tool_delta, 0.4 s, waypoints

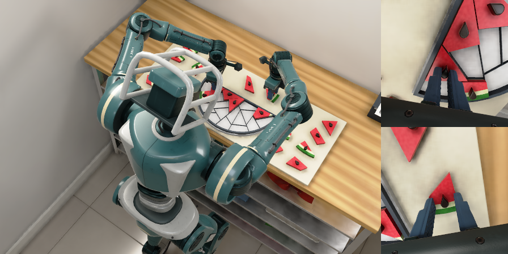R 338 1483 1123, -1 100 0, 62 0 79, 30. L 103 1469 1152, 0 100 -1, -38 -1 -92, 11. Base. Camera 1521, 0 84 54, 100 0 0

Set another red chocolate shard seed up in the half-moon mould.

R500500500500500501478 L500500500500500500515 B499499500
